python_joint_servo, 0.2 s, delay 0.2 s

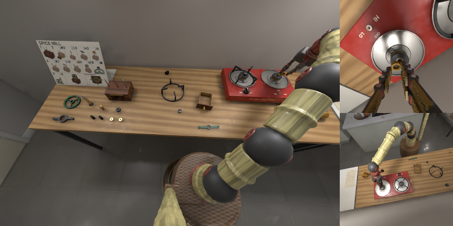R joints 41 38 13 51 5 58 -3, 689 -534 168, 30 -16 -94, 63 78 7, 23. Torso joints 112. Base. Camera 43 188 736, 47 3 -88, 5 -100 0
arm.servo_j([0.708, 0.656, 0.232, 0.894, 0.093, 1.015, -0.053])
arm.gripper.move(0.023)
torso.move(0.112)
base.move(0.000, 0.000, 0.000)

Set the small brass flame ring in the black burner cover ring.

arm.servo_j([0.690, 0.701, 0.219, 0.850, 0.095, 1.014, -0.055])
arm.gripper.move(0.015)
